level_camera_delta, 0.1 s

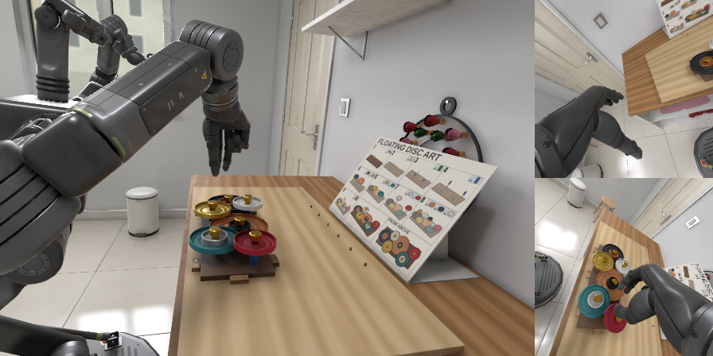R -86 139 550, 0 100 0, 11 0 99, 30, tips 15 24 124, 24 69 125, 6 69 125, -10 40 66, -21 39 60. L -414 23 1060, 0 100 0, -89 0 -46, 96, tips 15 12 123, 21 -106 124, 4 -106 125, -13 -107 122, -28 -104 102. Base. Camera 372, 2 27 96, 100 -7 0

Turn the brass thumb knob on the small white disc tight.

R503486495500500500500t500500500i500500500m500500500r500500500l500500499 L500500500 B500500500
